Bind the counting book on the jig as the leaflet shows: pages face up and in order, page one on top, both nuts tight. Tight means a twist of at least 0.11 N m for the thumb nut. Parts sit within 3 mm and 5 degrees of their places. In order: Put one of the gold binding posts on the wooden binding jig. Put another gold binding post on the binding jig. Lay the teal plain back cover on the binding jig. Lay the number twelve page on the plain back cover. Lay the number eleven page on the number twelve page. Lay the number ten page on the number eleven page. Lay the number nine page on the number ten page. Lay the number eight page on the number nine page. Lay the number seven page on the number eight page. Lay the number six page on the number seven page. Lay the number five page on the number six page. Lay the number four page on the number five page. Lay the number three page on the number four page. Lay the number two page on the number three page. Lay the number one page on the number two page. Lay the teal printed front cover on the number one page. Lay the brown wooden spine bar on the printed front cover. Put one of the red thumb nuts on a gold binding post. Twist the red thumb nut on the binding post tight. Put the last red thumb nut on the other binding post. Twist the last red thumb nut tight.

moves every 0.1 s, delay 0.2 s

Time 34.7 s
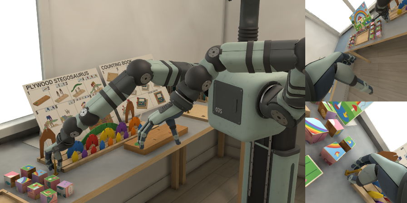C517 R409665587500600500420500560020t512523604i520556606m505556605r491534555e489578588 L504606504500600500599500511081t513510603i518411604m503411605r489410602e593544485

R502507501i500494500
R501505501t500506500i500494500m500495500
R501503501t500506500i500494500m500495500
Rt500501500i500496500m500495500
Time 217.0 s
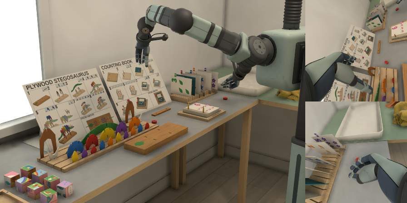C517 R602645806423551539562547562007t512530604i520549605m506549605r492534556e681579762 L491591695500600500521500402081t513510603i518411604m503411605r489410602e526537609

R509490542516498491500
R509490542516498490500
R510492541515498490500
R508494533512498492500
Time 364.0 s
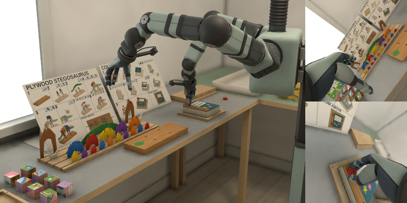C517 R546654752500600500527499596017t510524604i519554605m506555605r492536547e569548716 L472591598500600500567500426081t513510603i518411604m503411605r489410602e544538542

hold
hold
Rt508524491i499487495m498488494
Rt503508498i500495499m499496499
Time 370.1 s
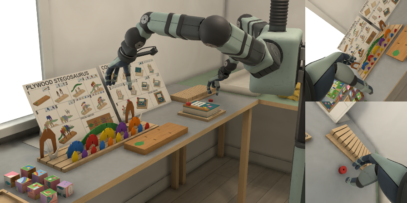C517 R589660813500600500431500573036t512515605i520564606m505563605r492534555e617555758 L472591598500600500567500426081t513510603i518411604m503411605r489410602e544538542

R489517496
R491522497
R497521498
R501512499
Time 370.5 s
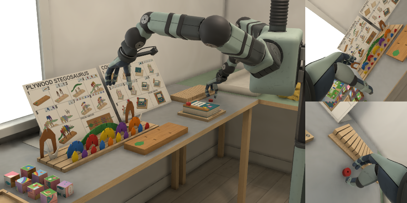C517 R586665812500600500431500573036t512515605i520564606m505563605r492534555e615559758 L472591598500600500567500426081t513510603i518411604m503411605r489410602e544538542

R501503499
Rm500501500
hold
Rt500502500i500498500m500498500
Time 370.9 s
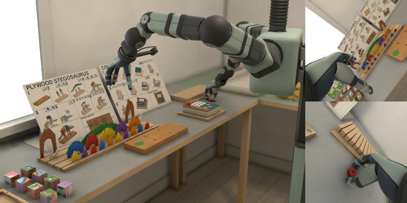C517 R585669812500600500431500573035t512515605i520563606m505563605r492534555e614564758 L472591598500600500567500426081t513510603i518411604m503411605r489410602e544538542

Rt500505500i500494500m500495500
hold
Rt500505500i500494500m500495500
Rt500505500i500493500m500495500
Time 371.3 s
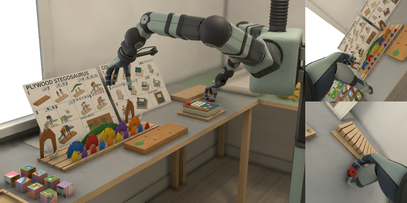C517 R585669812500600500431500573033t512517605i520562606m505561605r492534555e614564758 L472591598500600500567500426081t513510603i518411604m503411605r489410602e544538542

Rt500505500i500493499m500495500
Rt500505500i500492499m500495500
Rt500501500i500497500m500499500
Rt501506498i499497499m500497499r500500499
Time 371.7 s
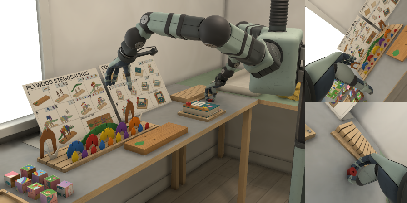C517 R585669812499600500431499573022t512521605i520556606m505556605r492534555e614564758 L472591598500600500567500426081t513510603i518411604m503411605r489410602e544538542

Rt501512497i499494498m500495498r500500498
Rt502516495i499492497m500493497r500500497
hold
Rr500500498
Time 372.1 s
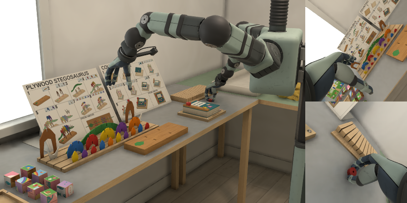C517 R585669812500600500431500573020t512522604i520554606m505555605r492534554e614564758 L472591598500600500567500426081t513510603i518411604m503411605r489410602e544538542

Rr500500498
Rr500500498
R502499499
R501490498r500500498
R499479495500501499500
R492475481501503498500
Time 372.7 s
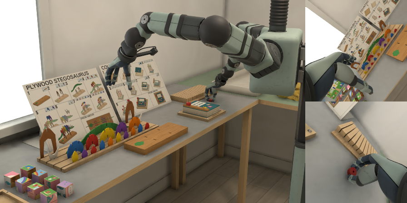C517 R585669812500600500431500573019t513523604i521554605m505554605r492534550e614564758 L472591598500600500567500426081t513510603i518411604m503411605r489410602e544538542

R486476466502505498500i498492498r500501498
R484478458502505497500
R485482456501505497500
R486485455501505497500
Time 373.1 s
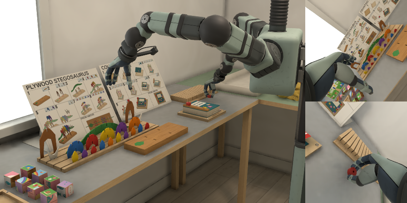C517 R583662807501600501434501575019t512523604i521554605m505554605r492534549e610551755 L472591599500600500567500426081t513510603i518411604m503411605r489410602e544538542

R486487455501504498500r500501499
R487488454501503499500
R488490453500503499500
R489491453500503500500
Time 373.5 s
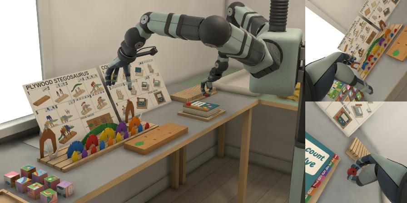C517 R575654785506600503440501580019t513523604i520554605m505554605r492535547e601539747 L472591598500600500567500426081t513510603i518411604m503411605r489410602e544538542

R490492453
R490493452499500501500
R491495453499500502500
R492496453498500503500
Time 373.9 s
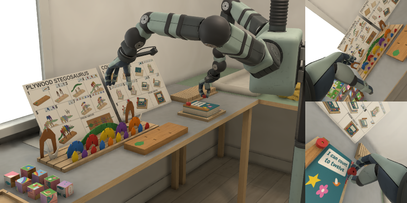C517 R569649765506600503443500582019t513523604i520554605m505554605r492536547e592533737 L472591598500600500567500426081t513510603i518411604m503411605r489410602e544538542

R494497456498499503500
R496498464498498503500e485501481
R498499475498499503500e491501488
R500499487e496501494
